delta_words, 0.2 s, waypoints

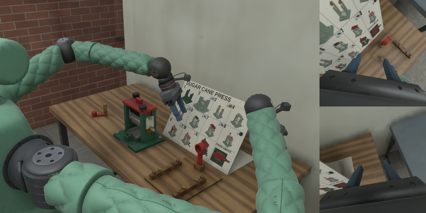R 406 579 928, 48 82 31, 55 0 -84, 58. L 87 561 1129, 42 90 -12, -34 3 -94, 62. Base. Camera 784, 0 42 91, 100 0 0

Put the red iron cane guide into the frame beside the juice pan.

R right 0 L right 12 down 5 near 13 ccw 9 tipright 2 B500500500
